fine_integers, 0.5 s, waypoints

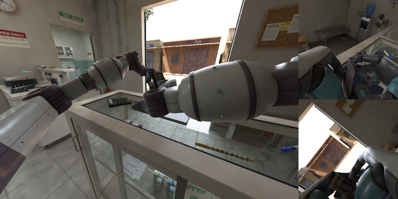R 770 281 166, 63 78 -5, 78 -63 5, 19, tips 25 30 134, 26 84 136, 8 55 81. L 770 279 128, -42 -53 -74, -78 62 0, 31, tips 23 -23 153, 22 -92 154, 8 -56 79. Camera 258 47 277, 81 47 -36, 50 -86 0
76977,28090,16596,-17325,-8832,-16854,1903,2466,3019,13373,2589,8414,13602,839,5511,8080,77008,27917,12807,10626,-21968,4189,3099,2323,-2275,15310,2165,-9208,15449,845,-5619,7877

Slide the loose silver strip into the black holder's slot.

76914,27900,15367,-17343,-8826,-16863,356,2443,3205,13204,2606,7986,13402,838,5454,8123,77018,27914,12894,10623,-21969,4190,1562,2607,-5889,14313,2736,-5637,14431,847,-5630,7879
